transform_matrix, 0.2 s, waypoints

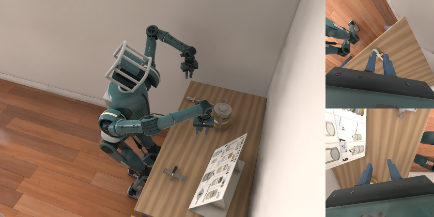R 508 -42 219, -1 1 -100, -95 -30 0, 42. L 267 429 171, 0 1 -100, 75 66 0, 20. Base. Camera 709 -1056 1527, -27 62 -74, 92 39 -1
right matrix: 0.303 -0.953 -0.007 0.508 -0.953 -0.303 0.009 -0.042 -0.011 0.004 -1.000 0.219; gripper: 0.042
left matrix: -0.656 0.755 -0.005 0.267 0.755 0.656 0.005 0.429 0.007 0.000 -1.000 0.171; gripper: 0.020
base: 0.000 0.000 0.000

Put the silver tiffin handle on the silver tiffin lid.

right matrix: 0.303 -0.953 -0.007 0.508 -0.953 -0.303 0.008 -0.041 -0.010 0.004 -1.000 0.219
left matrix: -0.656 0.755 -0.003 0.267 0.755 0.656 0.004 0.430 0.005 0.000 -1.000 0.170
base: -0.033 -0.025 -0.088
